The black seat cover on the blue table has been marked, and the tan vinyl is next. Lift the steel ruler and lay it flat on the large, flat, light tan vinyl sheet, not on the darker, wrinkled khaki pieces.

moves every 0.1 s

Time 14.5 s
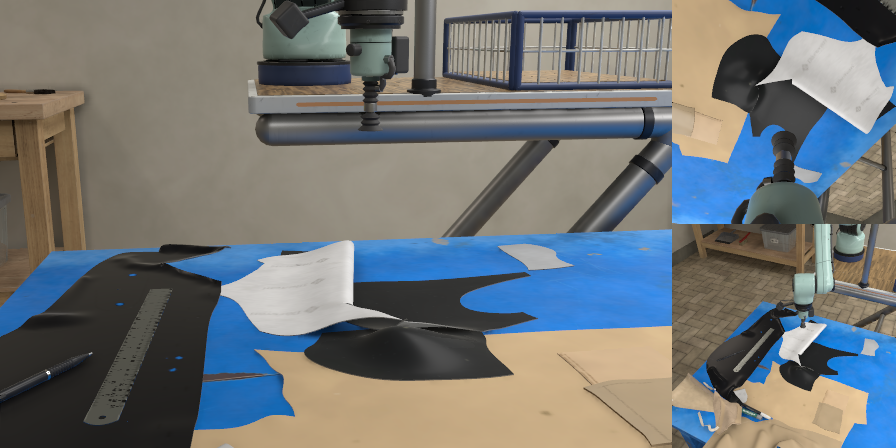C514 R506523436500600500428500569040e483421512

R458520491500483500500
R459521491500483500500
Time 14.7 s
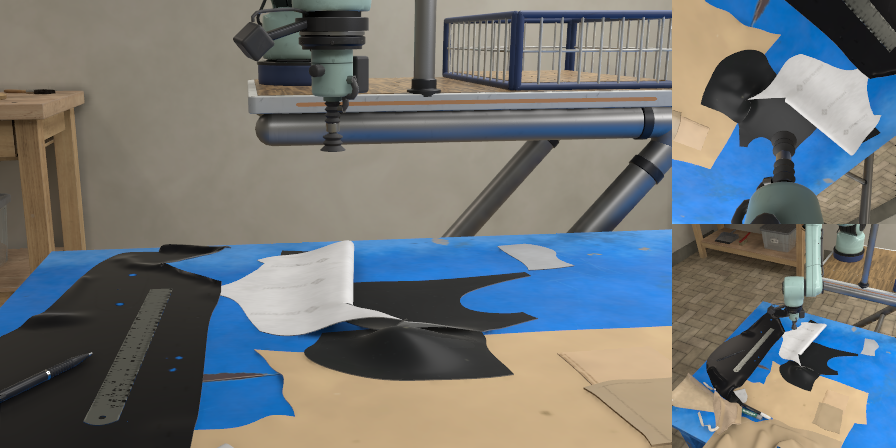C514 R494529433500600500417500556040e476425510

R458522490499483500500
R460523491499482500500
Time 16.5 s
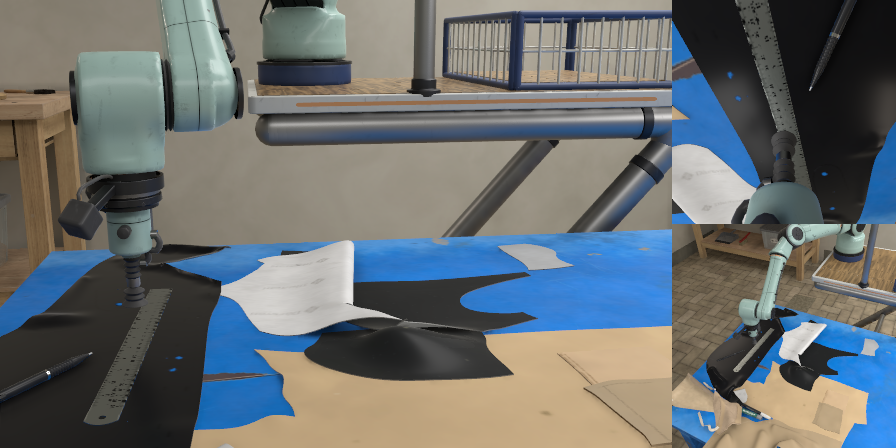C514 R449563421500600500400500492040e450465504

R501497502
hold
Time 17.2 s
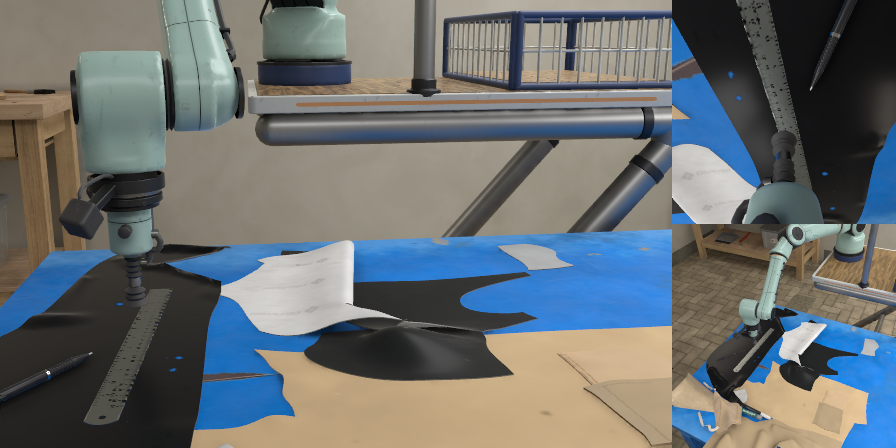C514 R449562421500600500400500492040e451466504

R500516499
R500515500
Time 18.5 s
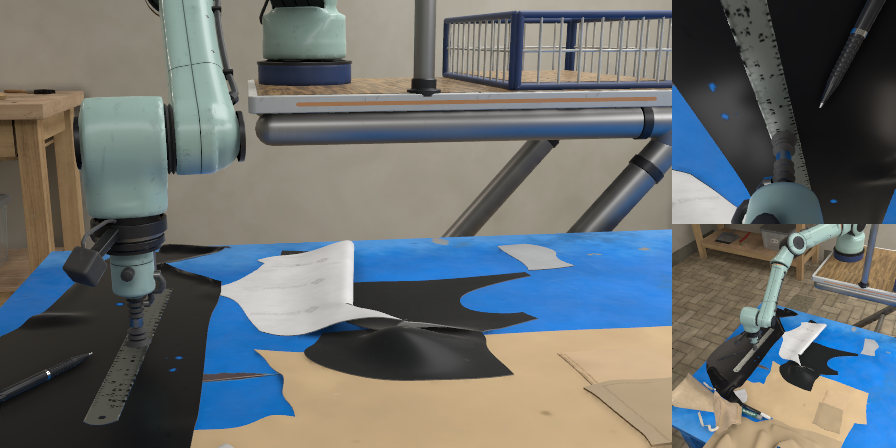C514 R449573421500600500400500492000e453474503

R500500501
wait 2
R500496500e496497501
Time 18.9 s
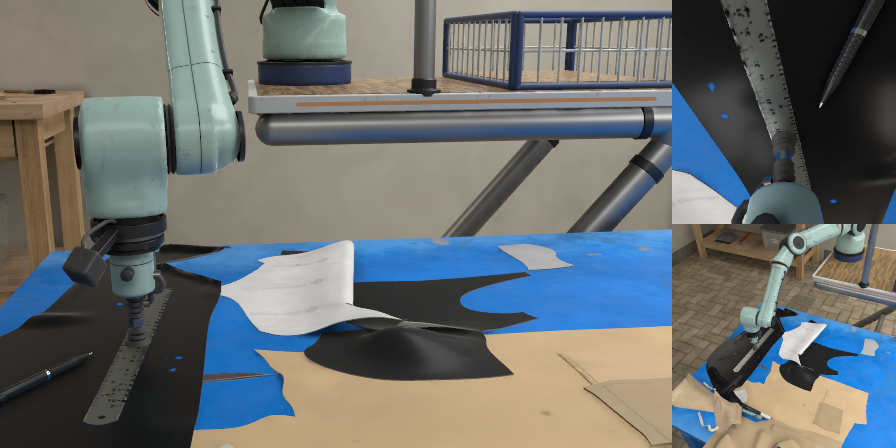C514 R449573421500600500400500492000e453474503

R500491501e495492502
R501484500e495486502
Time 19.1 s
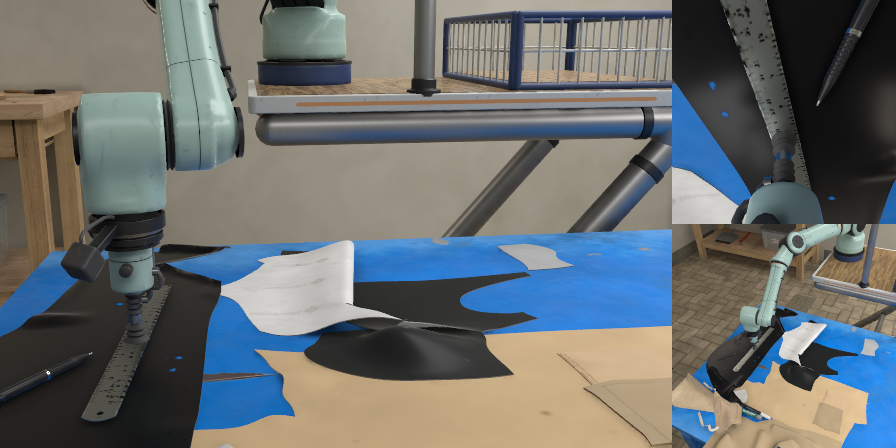C514 R449571421500600500400500492000e451473503

R501480500
R500477500
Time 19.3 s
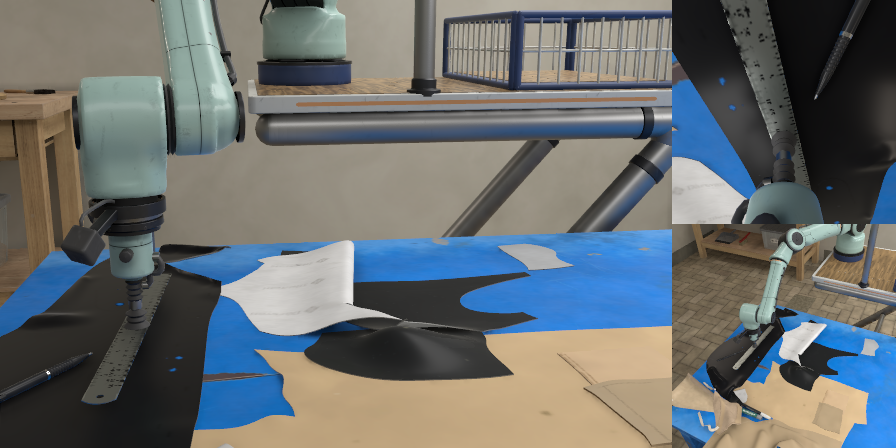C514 R449567421500600500400500492000e451469503

R500477501
R501481501
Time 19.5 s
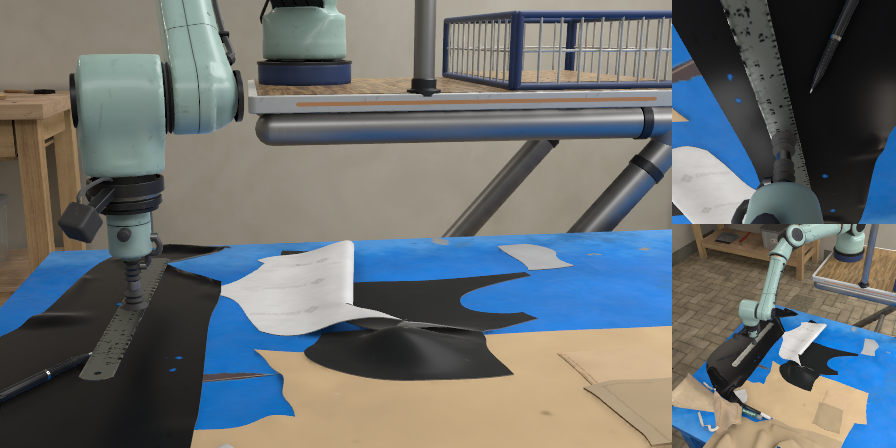C514 R449563421500600500400500492000e450465504

R501488501
R500493500
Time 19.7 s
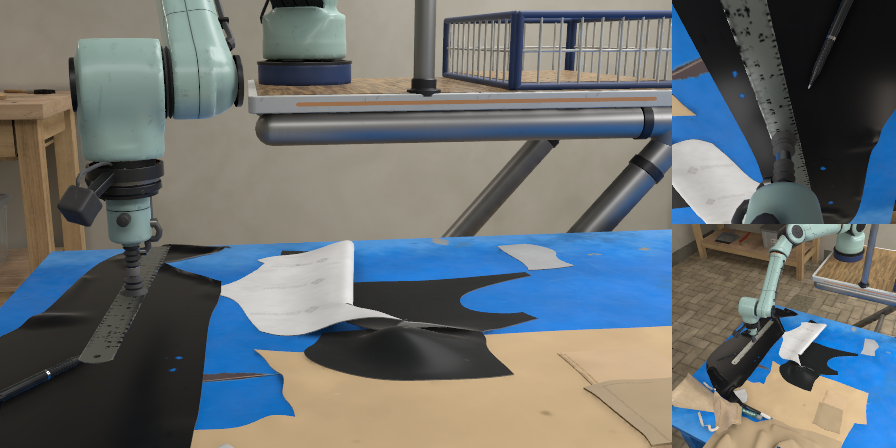C514 R449559421500600500400500492000e450463504

hold
hold
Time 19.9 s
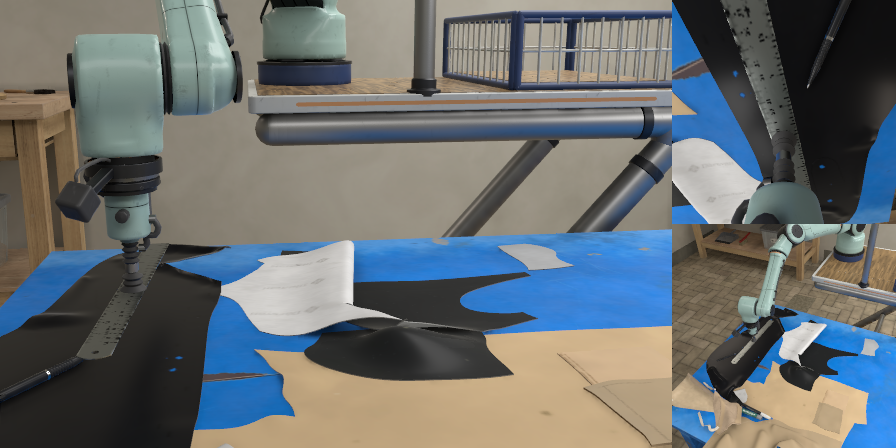C514 R449559421500600500400500492000e449463504

hold
R507498497500503499500
R513497494500507497500
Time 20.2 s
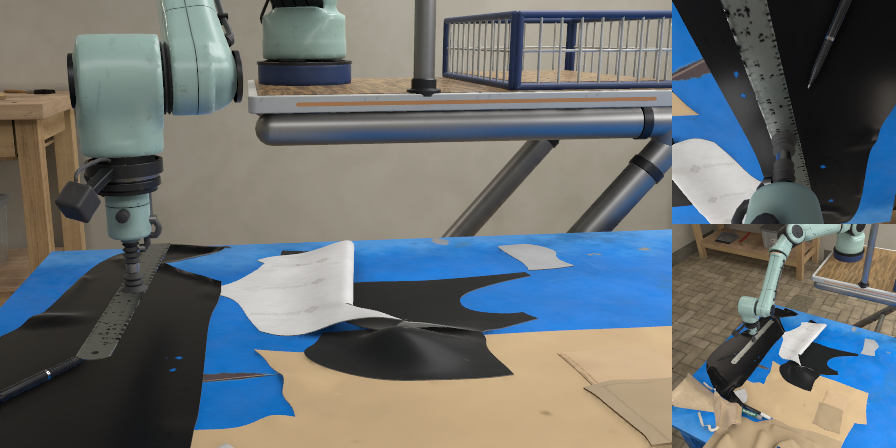C514 R450559421501600500400501494000e450463504

R518496491500510495500
R521496489499512494500
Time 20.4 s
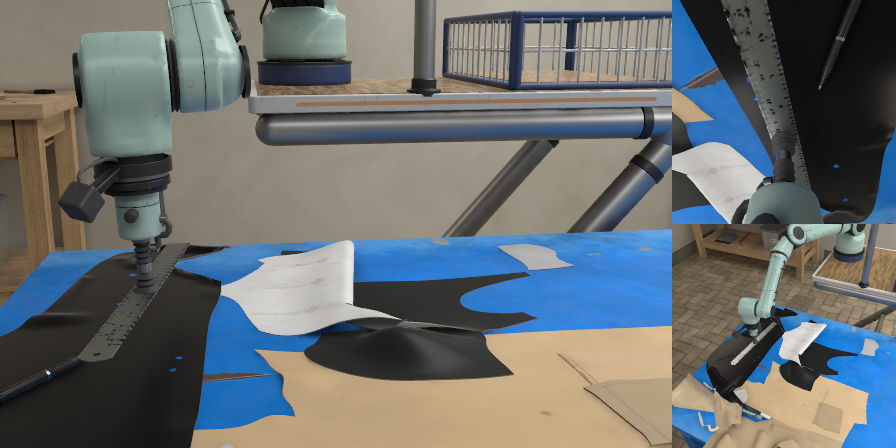C514 R454558419505600500400505501000e452465503

R525495487499513493500
R526495487499514493500
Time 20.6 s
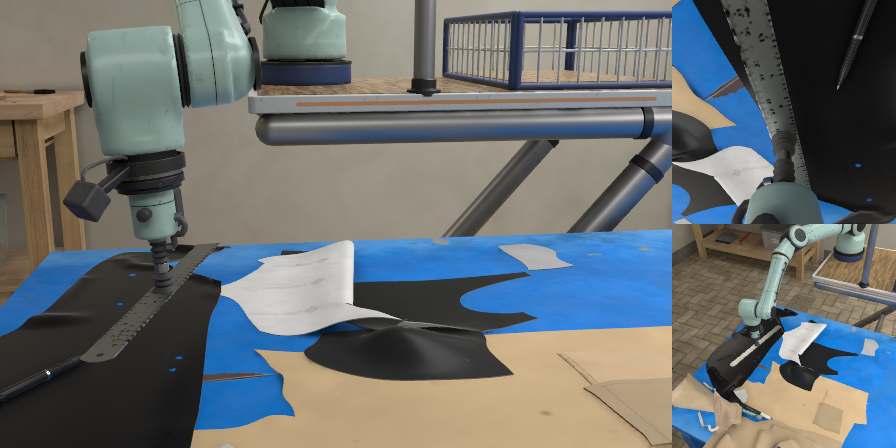C514 R458557417508600499401508509000e455467502

R526496487498515493500
R526496486498515492500
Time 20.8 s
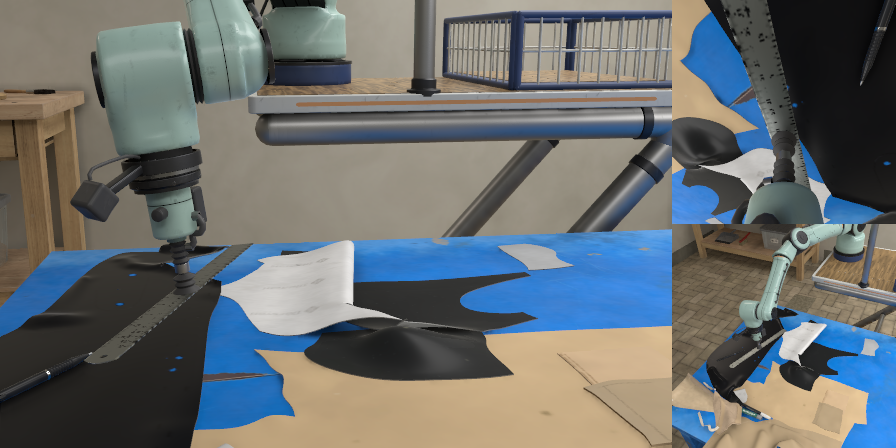C514 R465556413515599496404515522000e458468501

R526496485498516492500
R528496485497516493500
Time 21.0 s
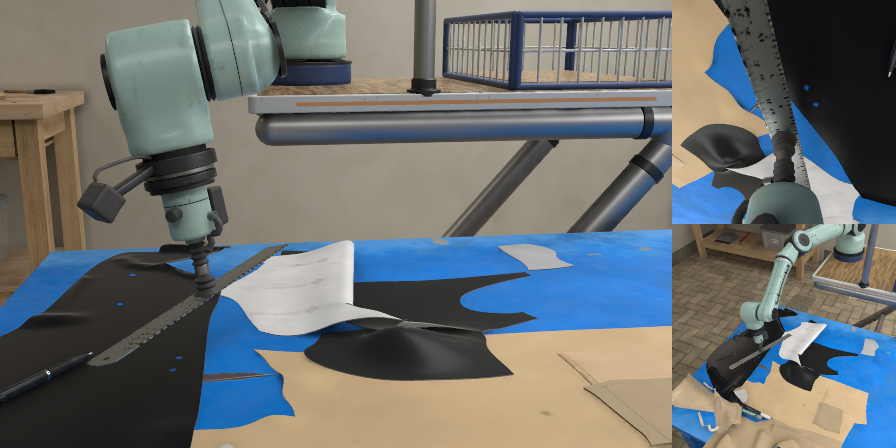C514 R470556409520598493408521534000e461471500

R528496486496516493500
R528497486496516493500
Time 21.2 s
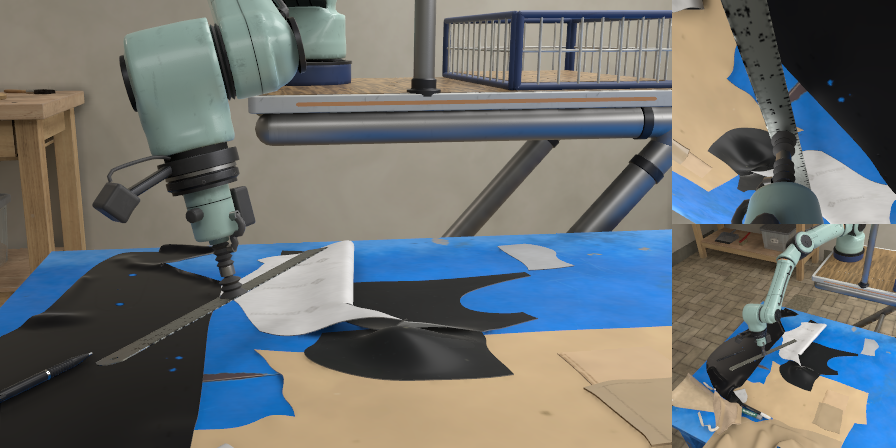C514 R477555406524596488414527544000e464471500

R527498485495516493500
R528499485495516493500
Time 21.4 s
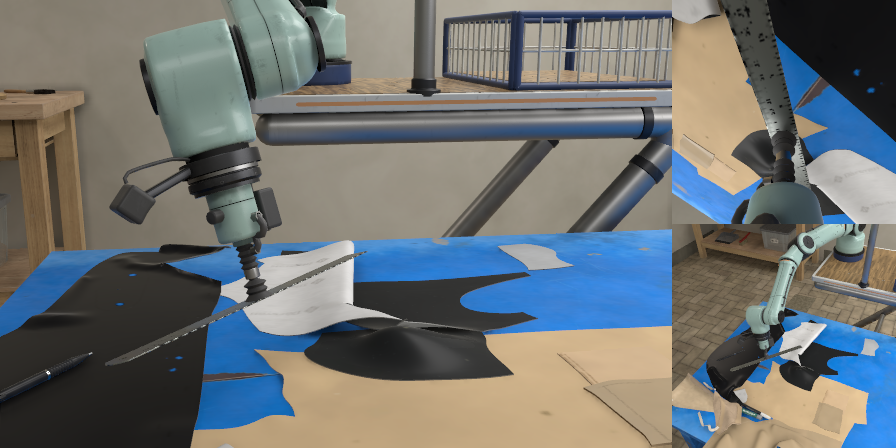C514 R482555403527594481422533553000e467471499

R528499485495516493500
R528499485494516494500
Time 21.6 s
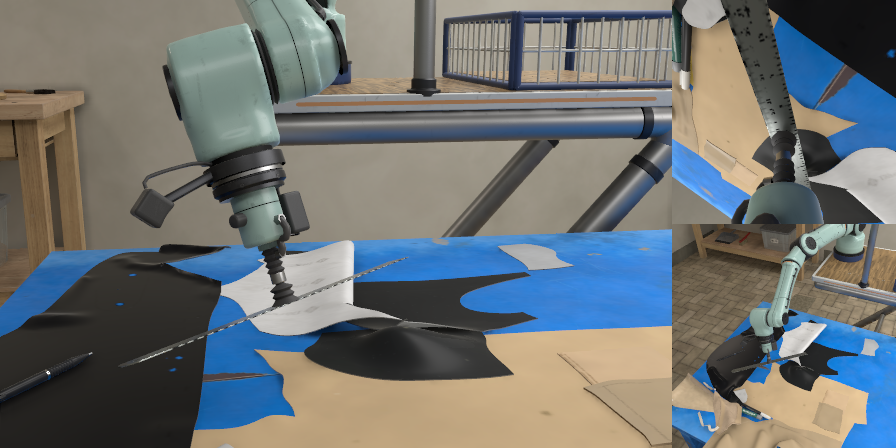C514 R489555400530592475431539561000e470472499

R528500486494516495500
R528502486493516495500
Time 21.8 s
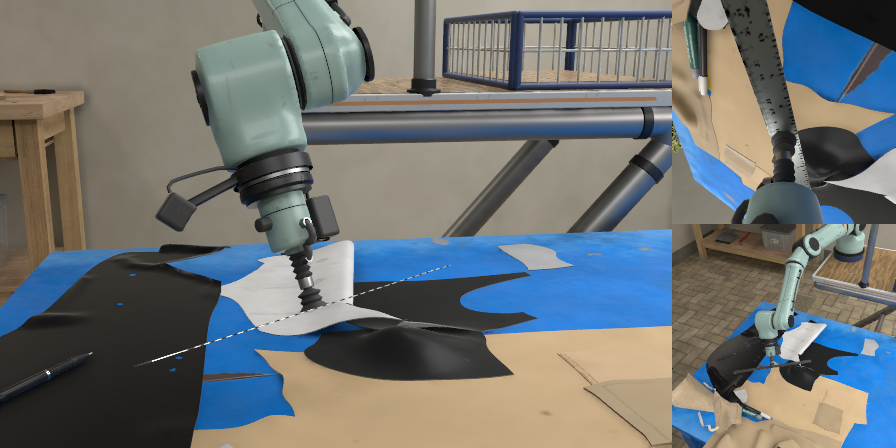C514 R493555397530590469438543566000e474471499

R527504485493516495500
R527505485493515496500
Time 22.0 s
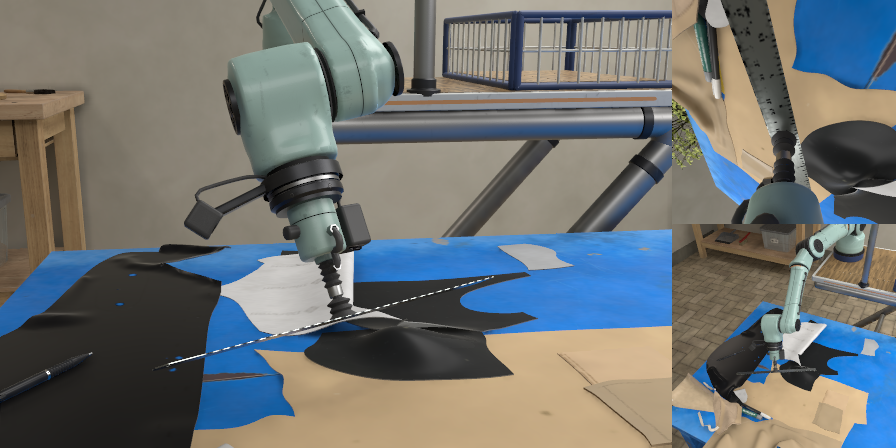C514 R501556393529587459451550572000e479472498

R526510486493514497500
R522515489494513497500
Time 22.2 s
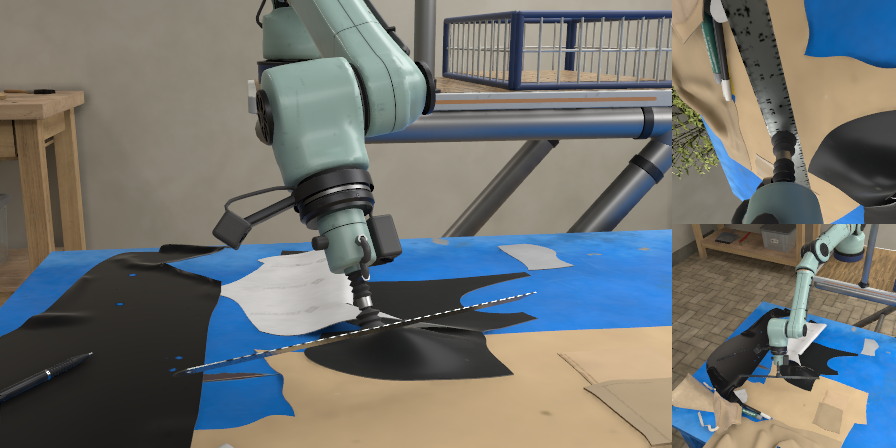C514 R506558390526584452461555574000e485475498

R516519492495510498500
R510522495497505499500
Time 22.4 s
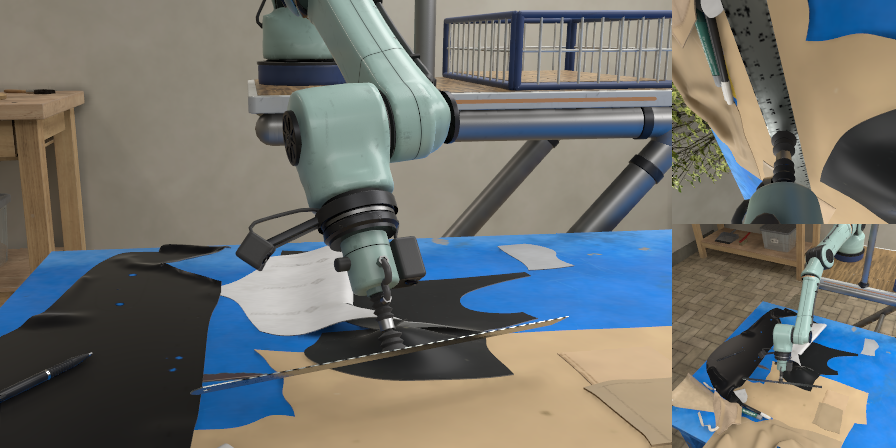C514 R509561388524582448467557575000e491480499

R505519497499502500500
R502514499499501500500
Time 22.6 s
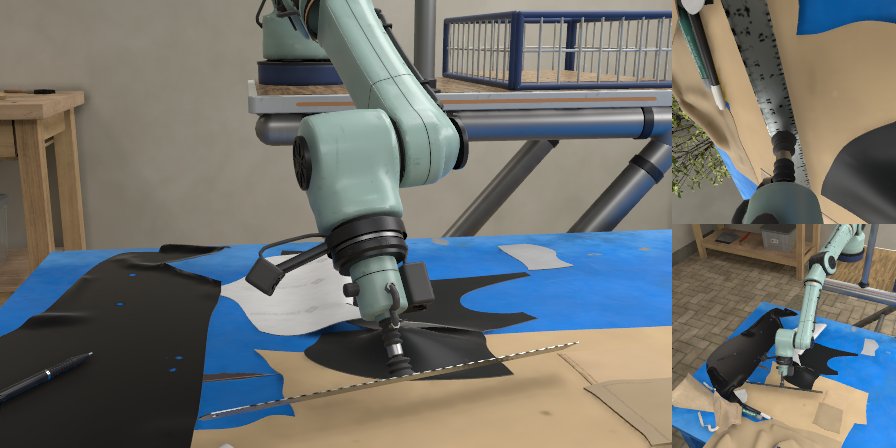C514 R511567387523581446469559575000e493487500

R501509500
R500506500
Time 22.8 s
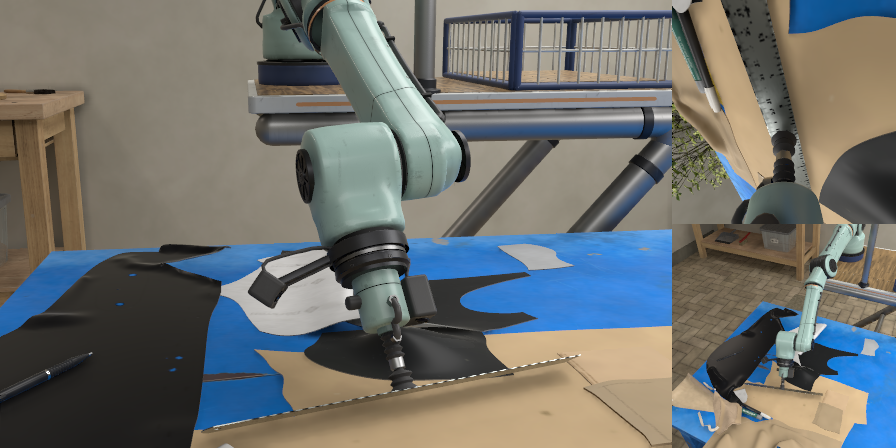C514 R511569387523581445470559575000e494490500

R500503501
R500501501
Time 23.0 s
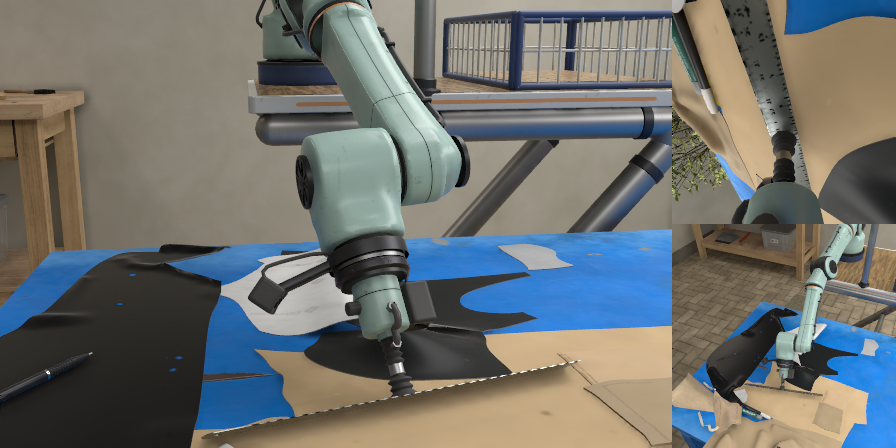C514 R511570387523581445470559575000e494491500

hold
hold
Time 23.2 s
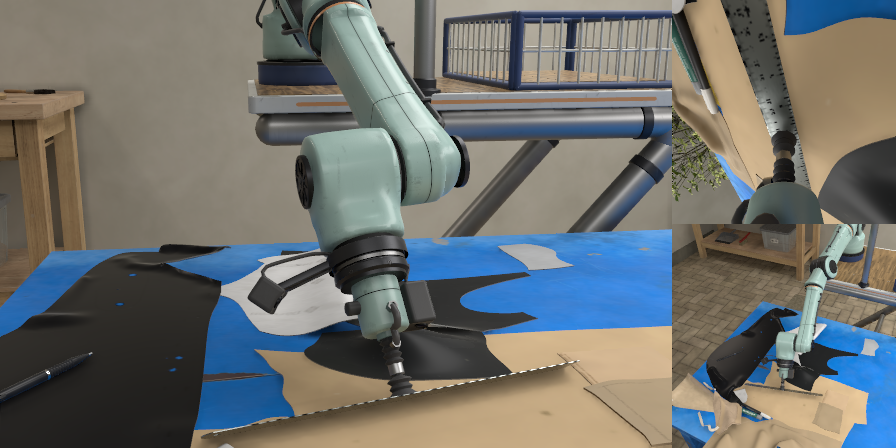C514 R511570388523581445470559575000e494491500

R500500500501500500530
hold
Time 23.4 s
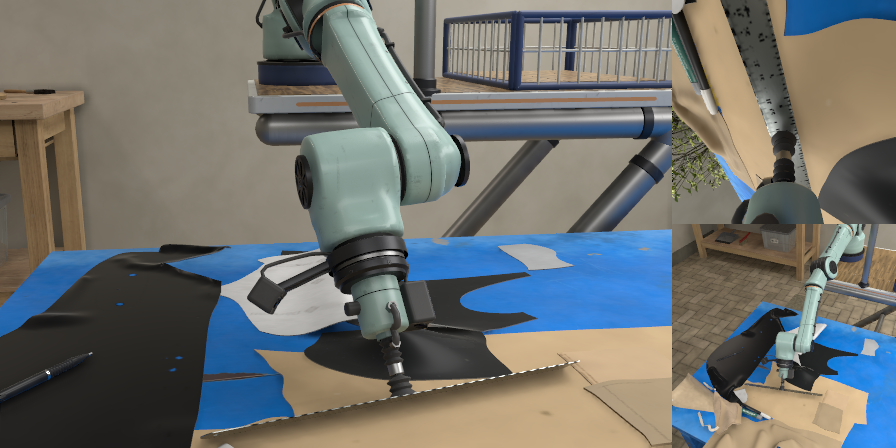C514 R511570387523581446470559575000e494492501

hold
hold
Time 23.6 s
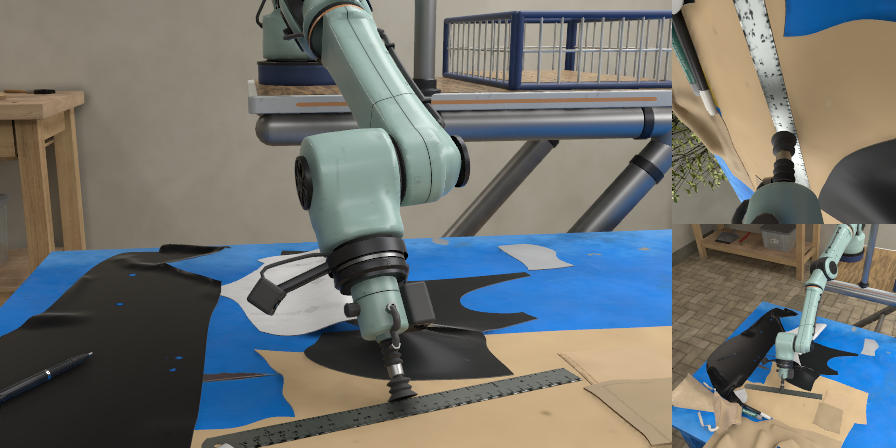C514 R511571387523581446469558575040e494492501

hold
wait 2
R501497501
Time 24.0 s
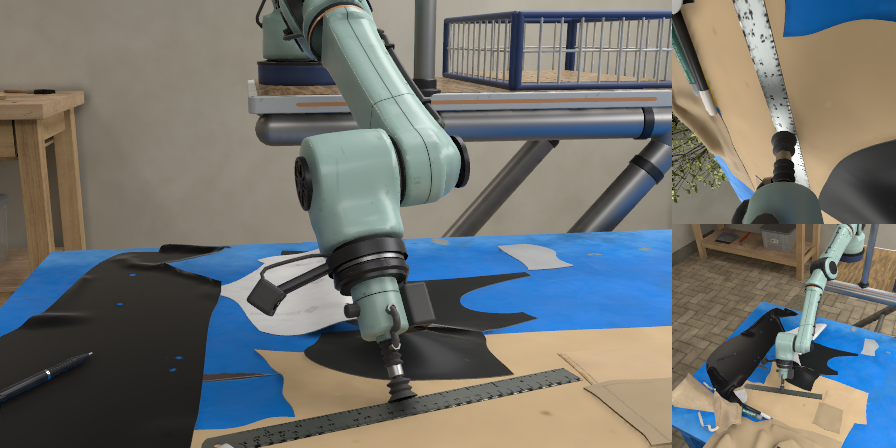C514 R511571387523581446470559575040e494492501

R501495502
R499490504
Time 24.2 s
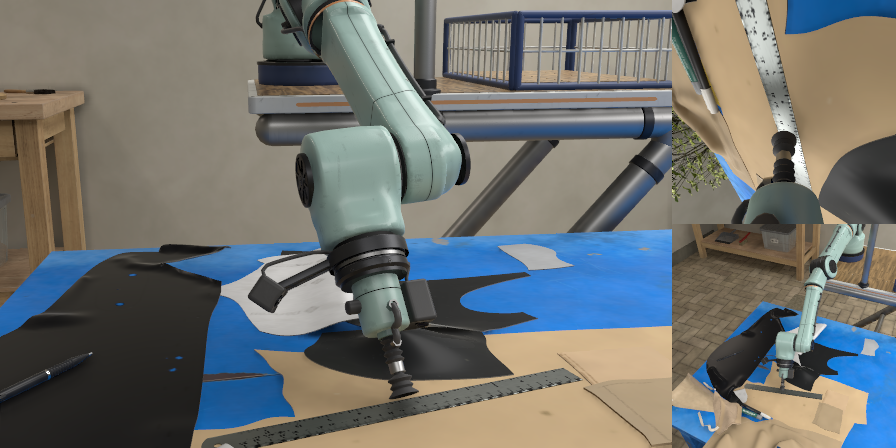C514 R511569388523581446470559575040e494490500

R498483507
R497472511
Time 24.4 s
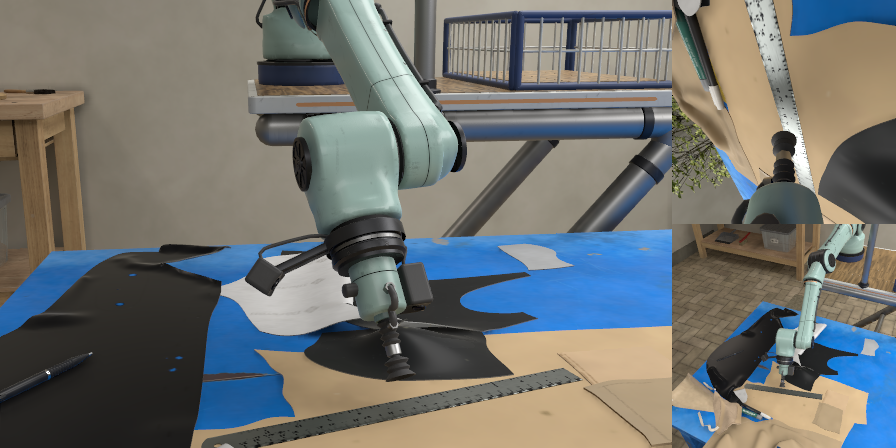C514 R511565389523581446470559575040e492482499

R495464515
R493459517
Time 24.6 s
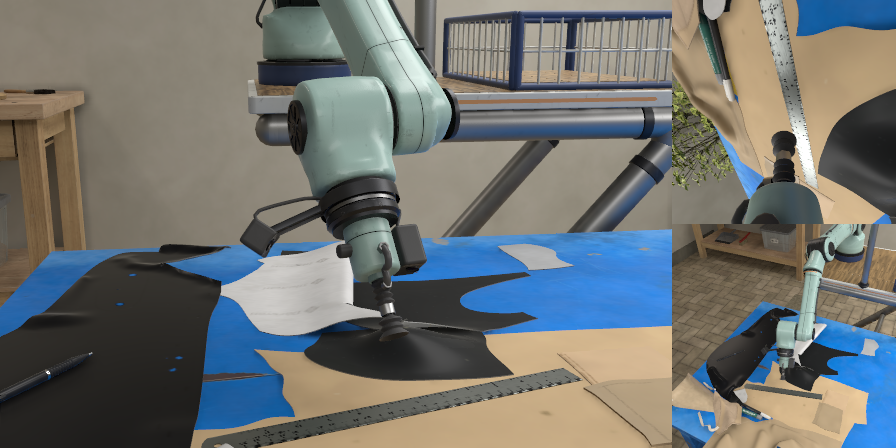C514 R510559392523581446470559575040e490469499

R494459517
R495466513
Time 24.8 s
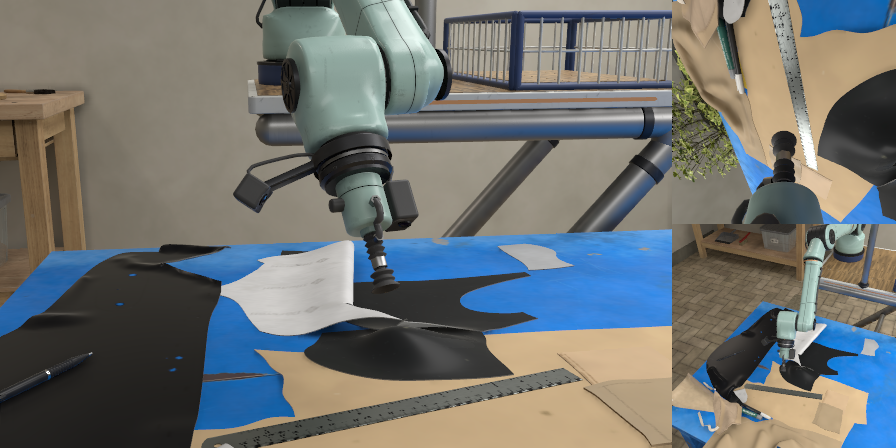C514 R508548396523581446470559575040e489456500

R497476509
R499487506
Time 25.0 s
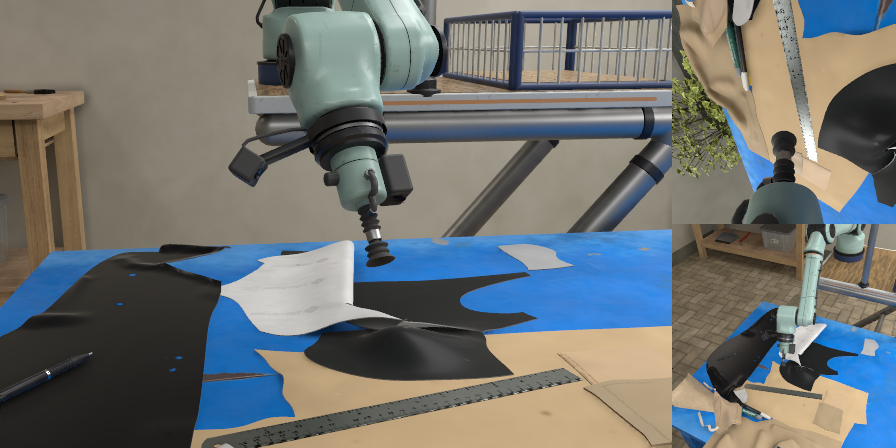C514 R507544397523581446470559575040e488450501

hold
hold
hold
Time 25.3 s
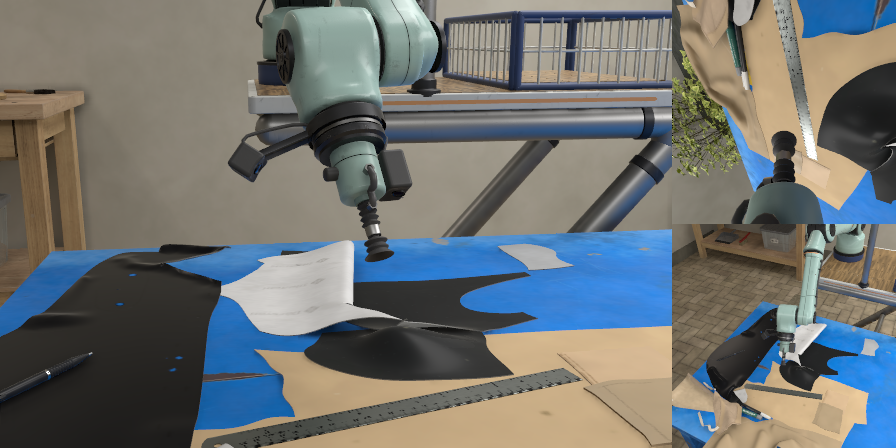C514 R507544398523581446470559575040e488449501

hold
R501498501
hold
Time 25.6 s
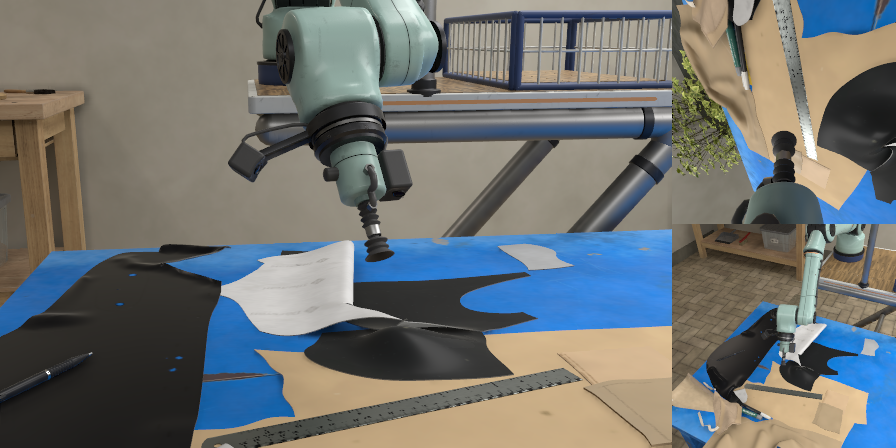C514 R507544398523581446470559575040e488449501

hold
hold
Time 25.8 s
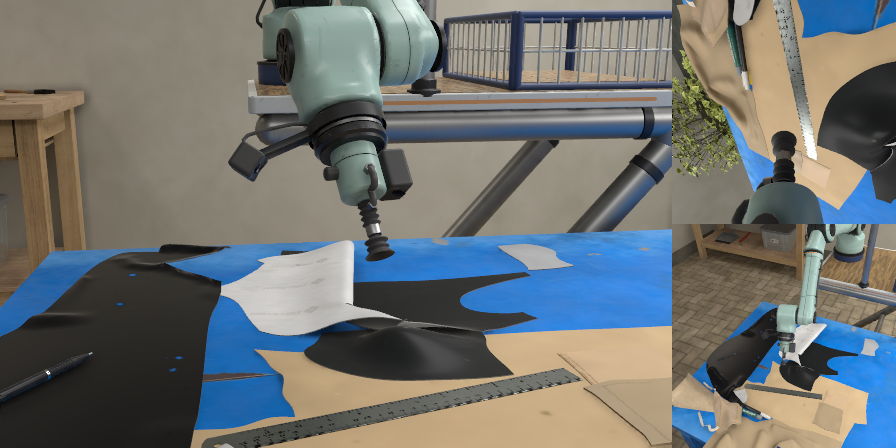C514 R507544398523581446470559575040e488449501

hold
R501499501
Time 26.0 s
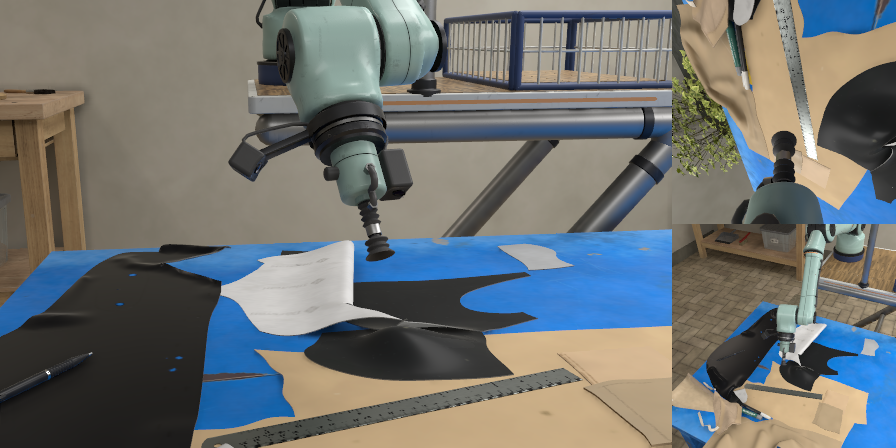C514 R507544398523581446470559575040e488449501

hold
hold
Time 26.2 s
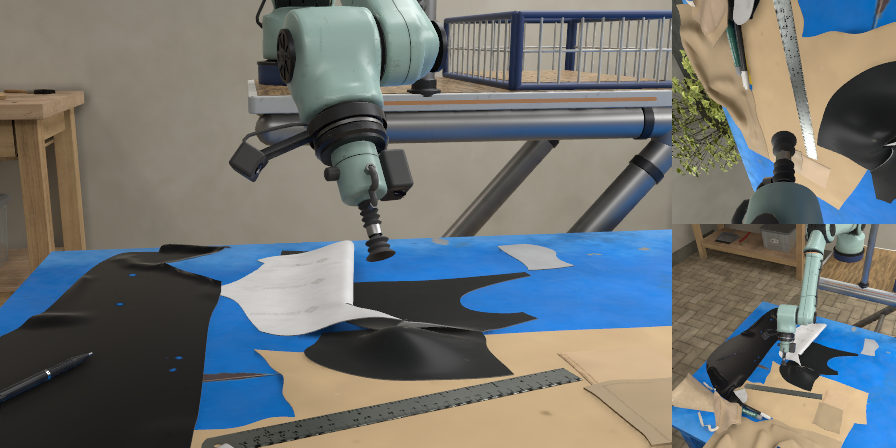C514 R507544398523581446470559575040e488449501

done
